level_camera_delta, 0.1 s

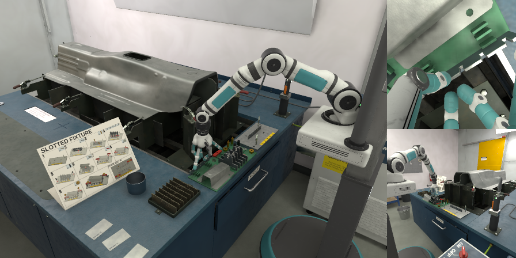R 46 920 1289, 0 100 -1, -79 0 62, 14, tips 0 -15 147, 111 -36 131, 9 12 146, -9 12 147, -113 -36 129. Base. Camera 996, 0 50 87, 100 0 0

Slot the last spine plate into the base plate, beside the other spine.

R499520502500500500500i502499498m499501500r500500500l501500500 B500500500
